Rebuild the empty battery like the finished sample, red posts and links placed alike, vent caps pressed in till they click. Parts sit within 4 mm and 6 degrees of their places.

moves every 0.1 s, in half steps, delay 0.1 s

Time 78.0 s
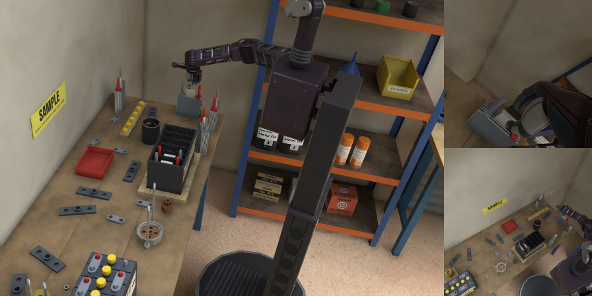C536 R496764724500600500514500599028t513519604i518560605m503560605r489560602l477562592e553694681

R501534497
R504526498
R502514499
hold
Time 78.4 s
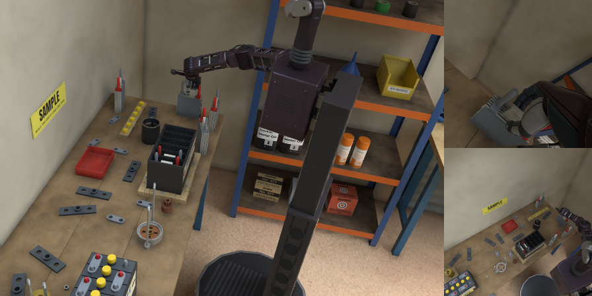C536 R496772724500600500514500599028t513519604i518560605m503560605r489560602l477562592e551699678

R500498496
hold
hold
hold
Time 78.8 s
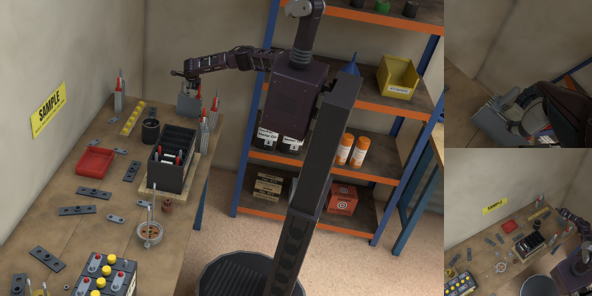C536 R496773724500600500514500599028t513519604i518560605m503560605r489560602l477562592e550700677

Rt500506500i500495500m500495500r500495500l500496500
hold
Ri500495500m500495500r500495500l500496500
Rt500504500i500495500m500495500r500495500l500494500
Rt500504500i500495500m500495500r500495500l500494500
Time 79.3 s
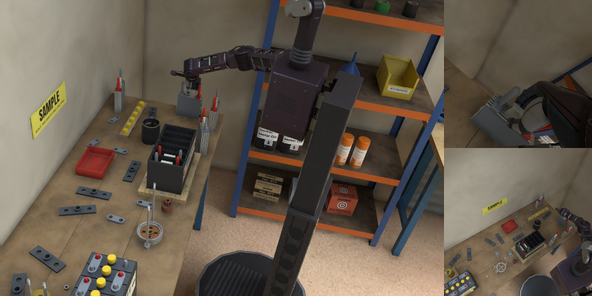C536 R496772724500600500514500599017t513525604i518555605m503555605r489555602l476558592e550700677

Rt500504500i500494500m500495500r500495500l501494500
R501498497t500504500i500499500m501500500r500495500l501494500
Rt500504500i500501500m500501500r500495500l500494500
Rt500507498i500494498m500497499r500497500l500494500
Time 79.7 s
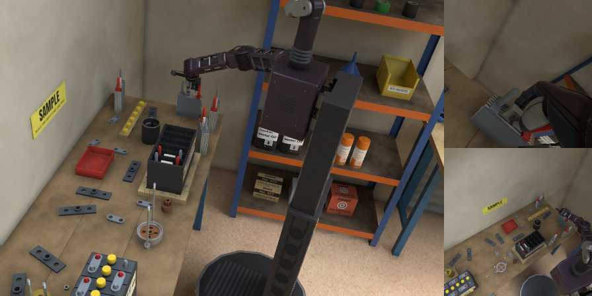C536 R496772724500600500514500599011t513528605i518551606m503552606r489550603l477550592e550700677

Rt502521491i499486495m500492497r501495498
Rt505533481i499479491m501488495r501493497
Rt506536477i499479490r501492497
R501496497i500478490m501489495r501493497
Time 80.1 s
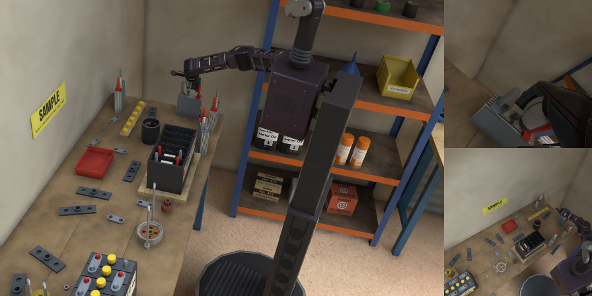C536 R496773724500600500514500599006t513531604i515550605m503550605r489550603l477546592e550700677

R501494497t505535479
R500486496500498500500
R500476496500494500500
R500464496500486500500e521472526
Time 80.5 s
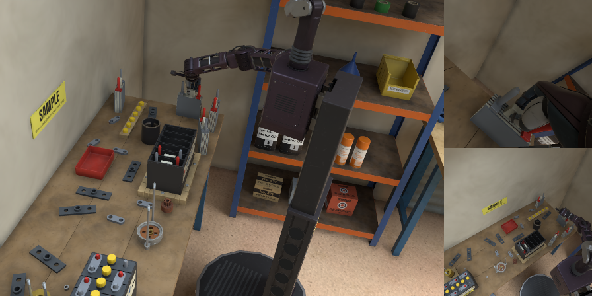C536 R496772724500600500513500599006t513531604i516550606m504550605r490549602l477545592e551699678

R500448496500480500500i500476489r500496499
R500432491501472502500
R499426487501464502500t501534479i500475488r500499500
R496426482500458500500
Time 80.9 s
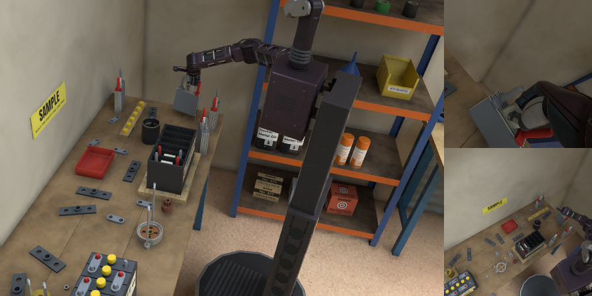C536 R495764724500600500498500600005t516532604i518551606m504549605r489546602l477545592e556694683

R490432478498458501500t500533479r501497499
R488434475498458501500
R486438469498458501500
R486440465500458500500
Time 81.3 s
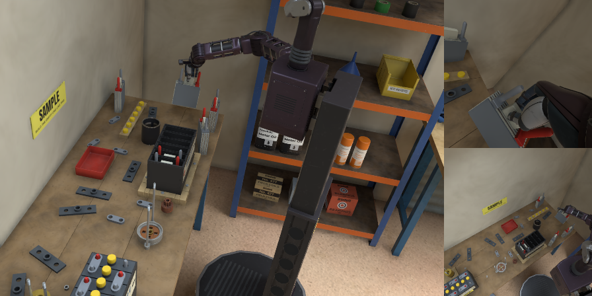C536 R493752720500600500469500595005t516532604i517551606m504549605r490546602l477545592e564687688

R483444459500458500500e520474510
R482448458500458500500t499533479i499475487e515474508
R481452454500458500500e510474507
R482454451498458501500
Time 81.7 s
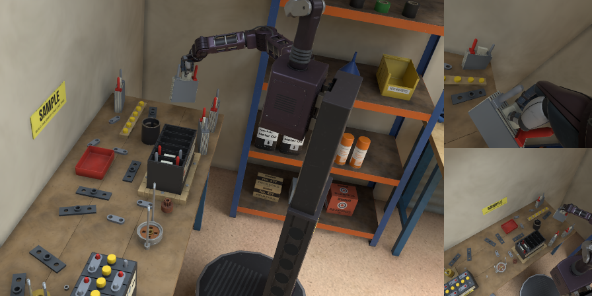C536 R489744713501600500444500583005t516532604i517551606m504549605r490546602l477545592e569682691

R480458448499458503500
R481462445501458502500
R483464444500458500500t498533479i499475487m500490495r500498499
R484466443500458500500
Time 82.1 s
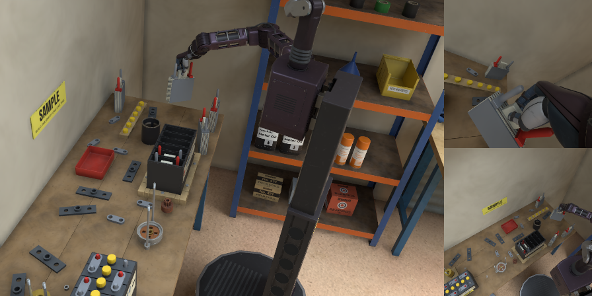C536 R485737703500600501423500563005t516532604i517551606m504549605r490546602l477545592e570679691

R484468441498458501500
R485470439498456501500
R485470439500458500500i498477488
R486472438500458500500e490490498
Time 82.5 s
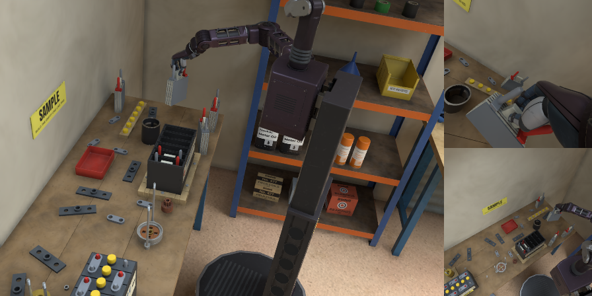C536 R482733693500600500408500539006t514531604i518550606m504549605r490548602l477545592e570677692

R488474437500458500500e490488498
R491478449498466501500e490490498
R497484470500482500500e497494499
Re500496500
